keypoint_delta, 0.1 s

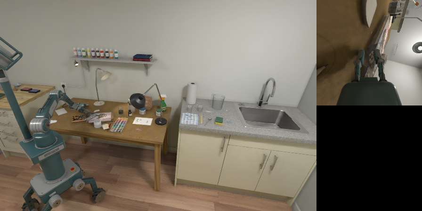R -802 1018 1733, 90 42 -13, 41 -91 -5, 23. Base. Camera 1806, 0 47 88, 100 -1 0

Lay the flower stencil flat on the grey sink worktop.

R503500500 B500500500
